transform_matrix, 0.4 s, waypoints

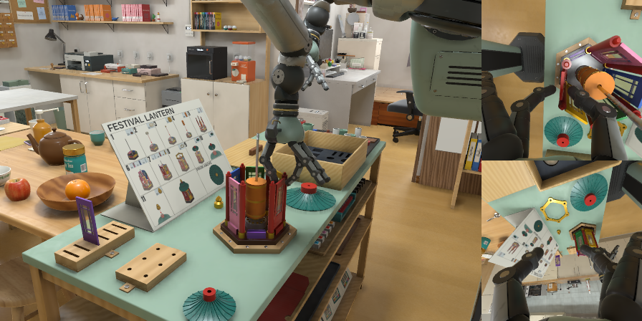R 503 -395 1127, 11 48 -87, -97 24 1, 59, tips 0 -39 145, 23 102 130, 0 37 146, -23 102 129. L 385 -19 963, -7 18 -98, 100 -3 -7, 18, tips 0 19 145, 23 -101 130, 0 -17 146, -23 -100 131. Base. Camera 78 792 1310, 43 -84 -33, -89 -46 1
right matrix: -0.216 -0.970 0.110 0.503 -0.841 0.242 0.484 -0.395 -0.496 0.012 -0.868 1.127; gripper: 0.059; thumb: 0.000 -0.039 0.145; index: 0.023 0.102 0.130; middle: 0.000 0.037 0.146; ring: -0.023 0.102 0.129
left matrix: 0.045 0.997 -0.065 0.385 0.982 -0.032 0.184 -0.019 0.182 -0.072 -0.981 0.963; gripper: 0.018; thumb: 0.000 0.019 0.145; index: 0.023 -0.101 0.130; middle: 0.000 -0.017 0.146; ring: -0.023 -0.100 0.131
base: 0.000 0.000 0.000

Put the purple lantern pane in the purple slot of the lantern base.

right ring: -0.023 0.102 0.130
left matrix: 0.045 0.997 -0.065 0.385 0.982 -0.032 0.184 -0.019 0.182 -0.072 -0.981 0.975; ring: -0.023 -0.102 0.129
base: 0.000 0.000 -0.001
